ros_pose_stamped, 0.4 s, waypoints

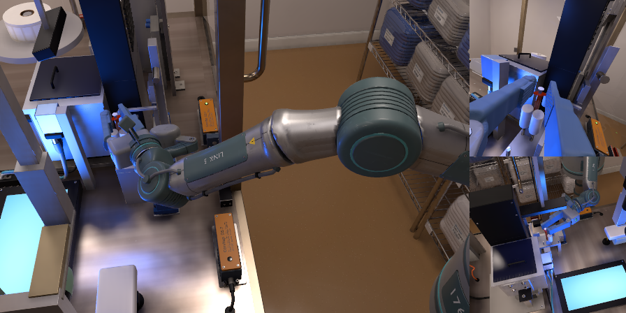R 807 -452 246, 38 -92 -7, -93 -37 -4, 22. Camera 660 264 848, -10 -67 -73, -99 14 0
pose: {position: {x: 0.8068, y: -0.4524, z: 0.2459}, orientation: {x: 0.597, y: -0.420, z: 0.575, w: 0.370}}
gripper: {position: 0.0219}

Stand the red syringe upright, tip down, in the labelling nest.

pose: {position: {x: 0.8070, y: -0.4525, z: 0.2440}, orientation: {x: 0.597, y: -0.419, z: 0.575, w: 0.370}}
gripper: {position: 0.0126}
